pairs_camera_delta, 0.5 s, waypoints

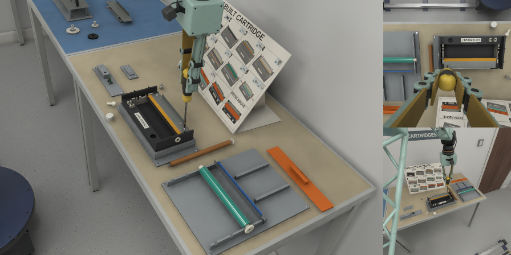R -6 -127 1038, -9 74 66, -38 -64 67, 30. Base. Camera 818, 8 -75 -66

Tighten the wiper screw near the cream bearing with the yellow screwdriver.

position x=+2 y=-1 z=+0 rotation rx=+3.9 ry=-34.3 rz=-31.1 grip=-9 | base forward=+0 left=-1 turn_left=+0.0
